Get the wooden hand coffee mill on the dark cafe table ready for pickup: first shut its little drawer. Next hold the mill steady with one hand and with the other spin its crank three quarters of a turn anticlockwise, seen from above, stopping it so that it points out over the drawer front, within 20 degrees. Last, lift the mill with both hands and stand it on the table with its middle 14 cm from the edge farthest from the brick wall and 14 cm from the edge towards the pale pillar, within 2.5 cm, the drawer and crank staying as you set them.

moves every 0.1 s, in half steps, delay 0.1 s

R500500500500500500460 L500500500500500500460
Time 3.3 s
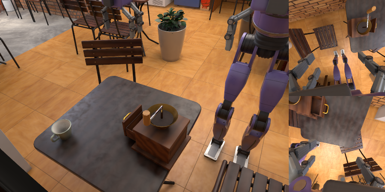C541 R472583451500600500414500551128e509504525 L562562360500600500414500551128e646498352

R498508496500500500460e496510497 L498510502501498504460
R496522488498500498460e489530493 L493526505503496510460
R493536477498500496500e483564492 L489546507506494515500
R488556465498500496460 L483568512511492525460
R486574455495500495460 L480588517514490532460
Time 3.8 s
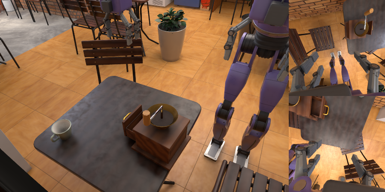C541 R470591447502600499414503551089e506517523 L560571362488599504413487547091e651505350

R487584447495500493460 L476598519515488536460
R487586445495500493460 L476602521515488538469
R485590445493502495460 L476604521515486538500
R483588448493502495460 L474602521515486538500e544588496
R483588448493500495460 L474604521515486540500e541594503
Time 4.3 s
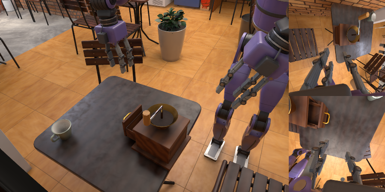C541 R467614432510599494415512551049e503543508 L553599367454588513418452533042e663528346

R483590448493500495460 L474604521515486540500
R483590448495502495460 L476604521515486540500
R484586450495502495461 L476600519513488539500
R484580456493500495500 L480596519513488537500
R483568464494500497500 L482582516512488531500
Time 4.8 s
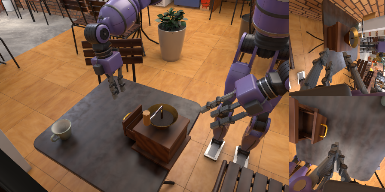C541 R463638417517598489416520550000e506560487 L546626373425564516438423516042e671558353

R489552473496502499500 L487560512509492523500
R492534483 L491538507504494516500
L497520504501496508500
R498504500500500500500 L500508502
hold
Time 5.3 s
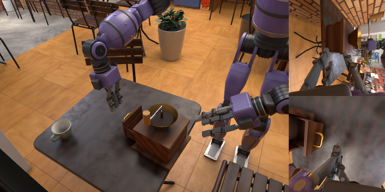C541 R461645413518597487417522550000e508563478 L544636374416553515448415510042e673570359

R500502502
hold
hold
R498500502
hold
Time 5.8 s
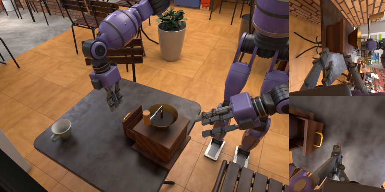C541 R461646413519597487417522550000e508563478 L544636375417553515448415510042e673570359

R498500500
hold
hold
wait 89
R513508490 L482502502
R528516480 L464506505
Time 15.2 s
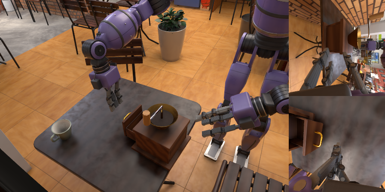C541 R461646413518597487417522550000e508564478 L544636374417553515448415510042e672570359

R537524475 L459506507
R537522473 L462504505
R539514473 L468502504
R535504475 L474500505500500500467
R533500476 L478502505
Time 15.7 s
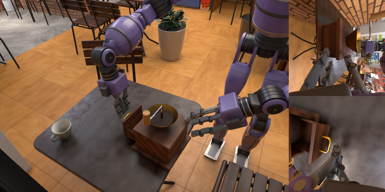C541 R471650406518597487417522550000e510568478 L534637376417553515448415510042e662571360

R533500476e502500500 L478500503
R535502473 L486500502
R535502475
R531502478
R526502483
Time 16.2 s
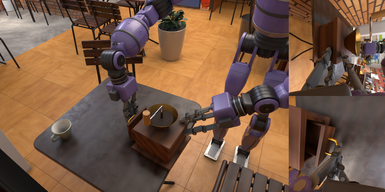C541 R480650400518598487417522551000e511569478 L530637377417553515448415510024e659571361

R518500486
R513500488
R511500491
R509500491
hold
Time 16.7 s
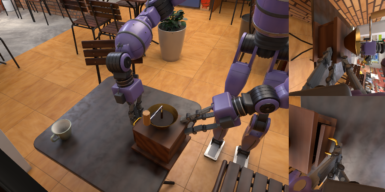C541 R484650397518597487417522551000e512570477 L531637377416553515448415510022e660572361

hold
hold
hold
hold
hold
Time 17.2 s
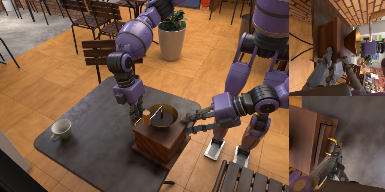C541 R485650397518597487417522550000e512570477 L531637377416553515448415510022e660572361

hold
hold
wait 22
R504502498
R507502495
R507502495
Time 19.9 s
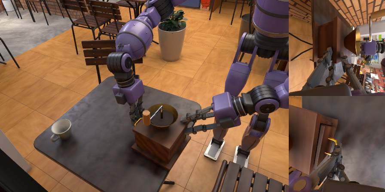C541 R485650397518597487417522551000e512570477 L531637377416553515448415510022e660572361

R507500495
hold
hold
R491482505500504500500
R477460513500512500524
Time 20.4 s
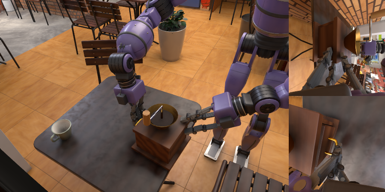C541 R486650396518598487417522551000e512570477 L531637377416553515448415510022e660572361

R471440512502524500500 L498500498
R474434505504538498500
R481422492505552495500
R486416484507562495500
R487414477506568497500
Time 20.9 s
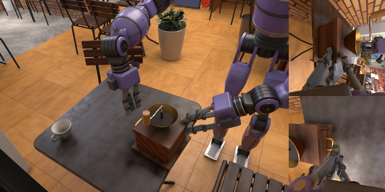C541 R480632397515598485440521577011e507562482 L531637377416553515448415510022e660572361

R487416479506568497500e485464496
R488416481507568495500
R489416479507568495500
R501428474505566493500
R510436470503566494500
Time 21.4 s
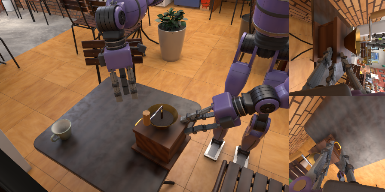C541 R477608391507598483499517599030e504554479 L531637377416553515448415510022e660572362

R520444467503568494500
R526450464501568494500
R532456464501568492500
R530460464501568492500
R530474464501566492500
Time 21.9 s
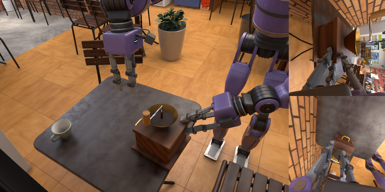C541 R484594382502598482560513579030e505552471 L531637377416553515448415510022e660572362

R530492464499564492500e508508469
R524516469499554494500e509516477
R517536474499540496500e512522482
R508550481500520498500
R500554486
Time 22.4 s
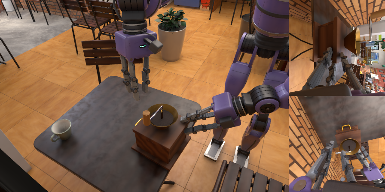C541 R490595375499598482590509544030e507556466 L531637377416553515448415510022e660572361

R499552490
R497544492498500500500
R498526496
R500510498
R500500498500500500500
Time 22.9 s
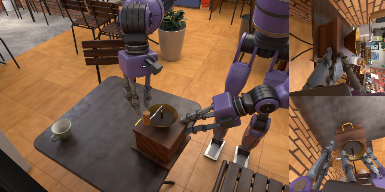C541 R490607372498598481591509541030e510561464 L531637377416553515448415510022e660572361

hold
R500500500500498500500
R501500494500490502500
R502500488501480504500
R509500479501470504500
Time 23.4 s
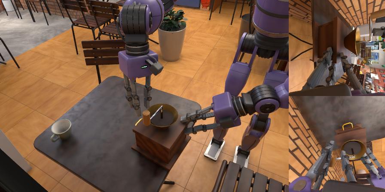C541 R491607371499598481588510546030e510560463 L531637377416553515448415510022e660572361

R515500474499462504500
R524500469499452506500
R534498467499446508500
R541498473499444508500
R542498481499442508500
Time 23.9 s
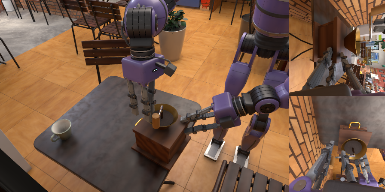C541 R496607364501598481565514575030e511559458 L531637377416553515448415510022e660572361

R543498488499442508500
R546496494499444508500e504506498
R545496502499444508500e501502504
R544498511501442506500e495496509
R539498519501442506500
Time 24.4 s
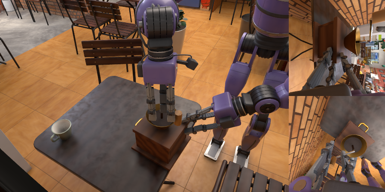C541 R508606362503598481515519597030e512559457 L531637377416553515448415510022e660572361

R535498524501442508500
R530498530501442508500
R526498533501442508500
R519498538501442508500
R513498541501442508500
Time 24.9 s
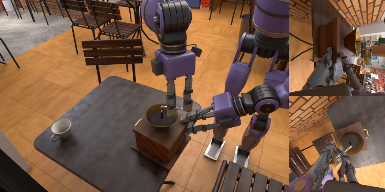C541 R518605370505599484455517588030e508557464 L531637377416553515448415510022e660572361

R505498542501442508500
R497498543501440510500
R491498541501440510500
R485500540501442508500
R476500535501442508500
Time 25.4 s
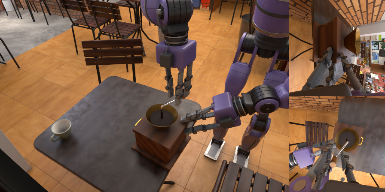C541 R519604380504599486417511554030e505554472 L531637377416553515448415510022e660572361

R470500532501442510500
R465500527499442510500
R462500521499442510500
R458500515501442510500
R457500508501442510500
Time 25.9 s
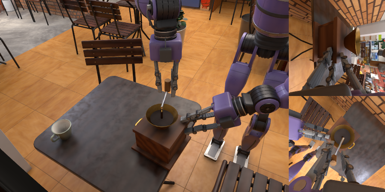C541 R510604389502599488400501497030e502548480 L531637377416553515448415510021e660572361

R456500500499442510500
R457502493499442510500
R458502485499442510500
R459502479497444510500
R467500478497452508500
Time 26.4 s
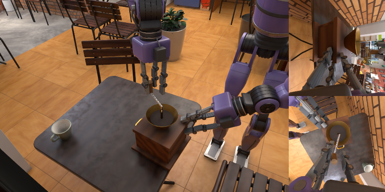C541 R498604387499599488417493445030e502545479 L531637377416553515448415510021e660572361

R477502481499460506525
R486502484499472506500
R493502489501482504500
R495500495500492502500
hold
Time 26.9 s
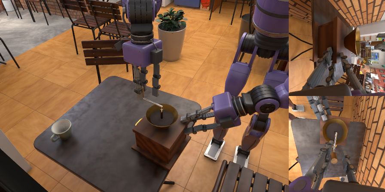C541 R494604383498599487436489424051e502545475 L531637377416553515448415510021e660572361

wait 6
R500502498
hold
hold
hold
R511504493502494504540
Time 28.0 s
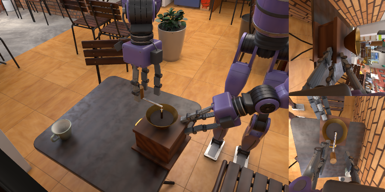C541 R493604383498599487436489424055e502545475 L531637377416553515448415510021e660572361

R523508487507488507540
R528510486509486507540e509518473
R527508487507486507540e513530474
R527508489507486507540e515530472
R527506489509484509540e512520470
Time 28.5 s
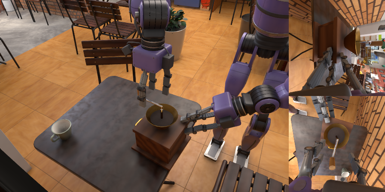C541 R500606380492599492447490416095e505550469 L531637377416553515448415510021e660572361

R527506487509484509533e514520468
R528506484509484509500e518526467
R526506485509484509500e520528467
R525512487509484509500e520528469
R515528490507488509500e517524478
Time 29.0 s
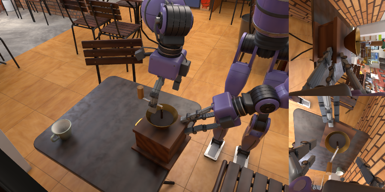C541 R508608376484599499462493408128e509557460 L531637377416553515448415510021e660572361

R505546493505492505500e514522486
R496562499504494501500
R490566499
R488560502
R490548501
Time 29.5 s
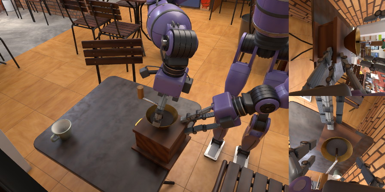C541 R507623375482598502466496406128e513563458 L531637377416553515448415510021e660572361

R492542501
R494536499
R496520499
R498506500
hold
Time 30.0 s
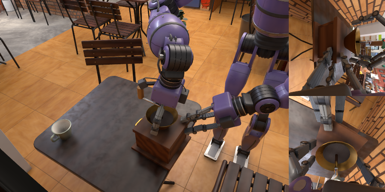C541 R506631376482598502466495406128e514566459 L531637377416553515448415510021e660572362

R498502500500500502460
R498500498500500502460
R500500498500500500460
R500500500
R500502500500500500460
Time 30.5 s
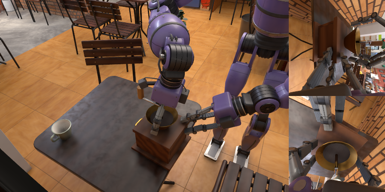C541 R506631376481598502466495406106e514566459 L531637377416553515448415510021e660572361

R498500500500500500473
hold
R498500502
hold
hold
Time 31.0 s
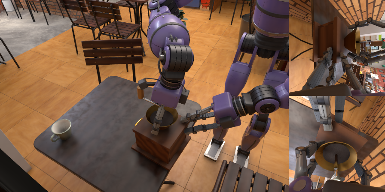C541 R506631375481598502466496406100e514566458 L531637377416553515448415510021e660572361

hold
hold
R498480502 L498482496
R498462502 L498462496
R500438500498500500500 L498438496
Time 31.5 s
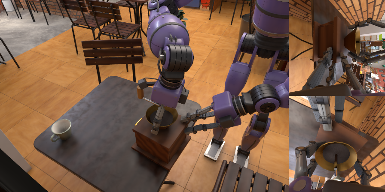C541 R505629376483598503465496406099e514565459 L531635377417554516447416510020e661571360

R504424499 L498428496
R506422499 L500438498
R506440499 L498454498
R504462498 L496474497
hold
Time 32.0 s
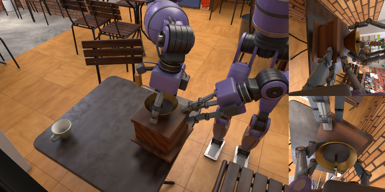C541 R505617376482598502465496406099e511560459 L531623377417554515447416510020e663568358

hold
R506480499
R504480501 L496492501
R494480515 L488492514
R482482533498500500500 L476494529500500502500
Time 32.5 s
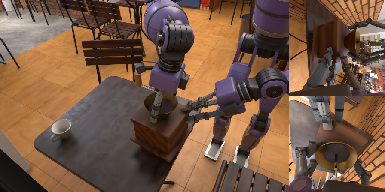C541 R504617377482598502465495406099e511560460 L530622378417554515447416510020e662569359

R469482554498502502500 L460494549500502502500
R458482568500504502500 L452494563500504500500
R453480577500504500500 L445492572502504500500
R450480579500504502500 L443492574502504500500
R450482581500504502500 L443494576500504502500
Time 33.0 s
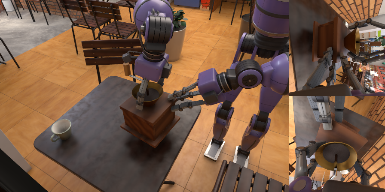C541 R493617393482598503461495408099e506558474 L519622393418554519448416512020e653574365

R450482583500504502500 L441494576500506502500e434512537
R450480581498504502500 L441492576500506502500e432504537
R450480581500504502500 L443490574500504500500
R452480581500502502500 L443492576500504500500
R450480581500504502500 L443492574500504502500
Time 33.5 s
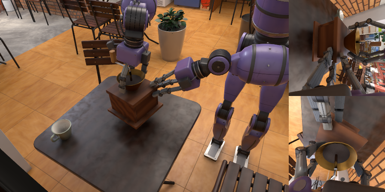C541 R476617417483598503455495411099e503549498 L502623416419554524449416515020e632578378

R450480581500504502500 L441492574500504502500
R450480581500504502500 L441492574500504500500
R452480579500504502500 L443492574500504500500
R453482577 L445494572502504502500
R460488568500502502500 L452500563502504502500
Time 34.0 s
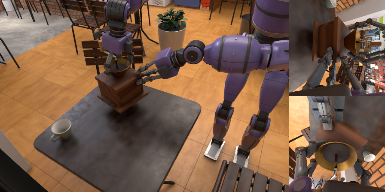C541 R461617439483598504451495413099e504540513 L486623436420553528450415518020e615577392

R469498554 L460508551
R479510537500500502500 L470520536500500500500
R485518526 L477530525
R490524519 L482534518
R494522515 L486534514
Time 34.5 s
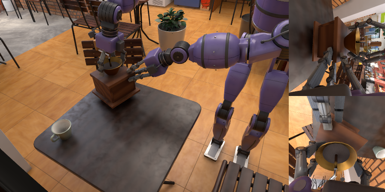C541 R454624449483598505449495414099e505540517 L479630446421553530450415518020e607575403

R499514508 L491524509
R502506504 L494516503
R504502499 L496512499
R506500499 L498510496
R504500499 L498508498
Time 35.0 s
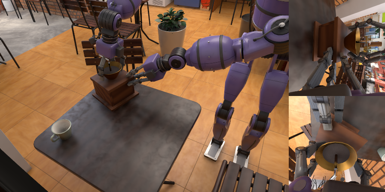C541 R453631451482598505449495414099e505544516 L478637448420552530451415517020e603575410

hold
hold
R500492500500500500500 L500500500500500500500
hold
hold
